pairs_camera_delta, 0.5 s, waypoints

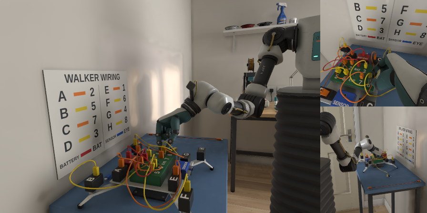R 13 125 598, -18 91 -38, -91 -1 41, 0, tips 15 36 124, 17 57 126, 7 45 63, -10 43 56, -22 41 51. Base. Camera 324, -4 -99 -16

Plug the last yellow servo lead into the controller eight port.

position x=+2 y=+6 z=+1 rotation rx=+0.2 ry=+0.0 rz=-0.3 thumb thumb_x=+4 thumb_y=+35 thumb_z=-17 index index_x=+6 index_y=-35 index_z=-20 middle middle_x=+0 middle_y=+0 middle_z=+1 ring ring_x=+0 ring_y=+0 ring_z=+1 little little_x=+0 little_y=+0 little_z=+0 | base forward=+0 left=+0 turn_left=+0.0
